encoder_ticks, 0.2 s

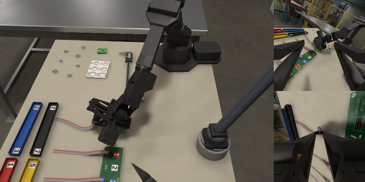R joints 65 33 89 -47 62 7, 383 -84 31, 61 -19 -77, -77 7 -63, 16. L joints 35 -23 154 132 45 56, 276 192 204, 40 -91 -12, -83 -41 38, 66. Camera 242 434 731, 0 -69 -72, -100 1 -1
2788,2428,3056,1519,2749,2132,16,2443,1790,3805,3555,2556,2686,66

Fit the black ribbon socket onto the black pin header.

2789,2412,3084,1513,2725,1960,6,2443,1790,3805,3555,2556,2686,66
